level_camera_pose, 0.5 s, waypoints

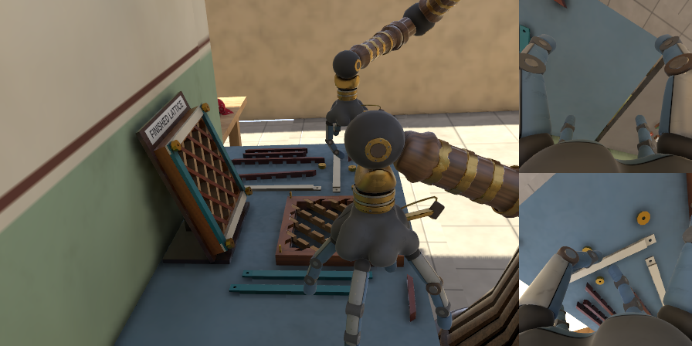R 226 628 1456, 0 100 -1, -99 0 -13, 20, tips 0 -20 179, 146 0 157, 0 20 178, -146 0 157. L 136 543 642, 0 100 0, 89 0 -46, 195, tips 0 110 179, 110 0 179, 0 -110 179, -110 0 179. Base. Camera 713, -4 42 91, 100 9 0
R557657614500600499401500487020t500500500i500500500m500500500r500500500 L534636410500600500589500454195t500500500i500500500m500500500r500500500 B500500500

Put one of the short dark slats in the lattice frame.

R564662656500600500401500515021i501500499 L534636411500600500589500454195
